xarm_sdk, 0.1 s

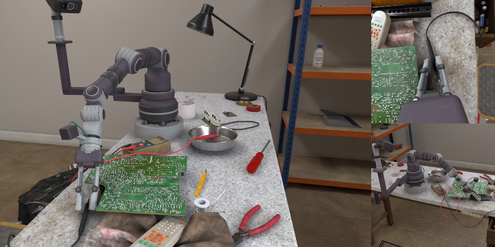R 464 -12 783, 63 18 -75, 28 -96 1, 12. Camera 896 275 1112, -93 -19 -32, -20 98 0
arm.set_servo_cartesian([463.8, -12.1, 782.8, 179.5, -41.2, 16.8])
arm.set_gripper_position(114)

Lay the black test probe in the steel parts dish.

arm.set_servo_cartesian([463.7, -12.1, 782.9, 179.6, -41.2, 16.8])
arm.set_gripper_position(148)
